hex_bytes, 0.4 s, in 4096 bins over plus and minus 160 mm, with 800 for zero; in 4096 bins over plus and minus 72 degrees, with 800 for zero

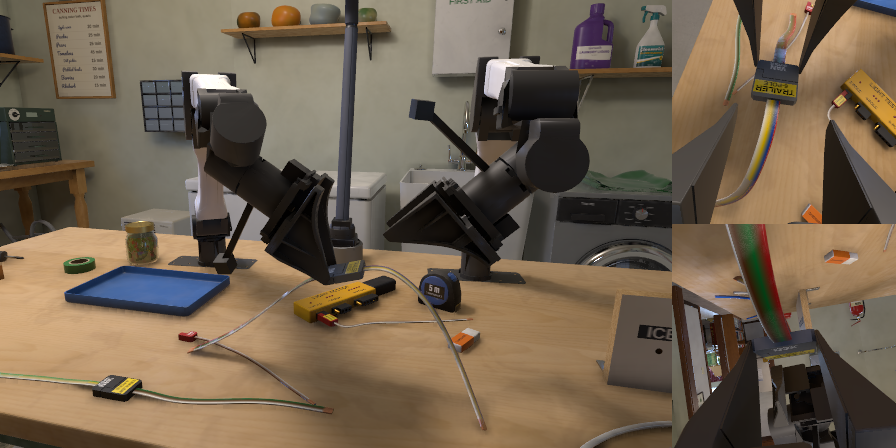R -15 189 527, 81 57 -13, 15 0 99, 48. L 73 130 524, -73 68 9, 16 5 99, 71. Camera 333, 0 24 97, 100 0 0

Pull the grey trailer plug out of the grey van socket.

8008008008008008007FC7DF7EB89F8068077980F1
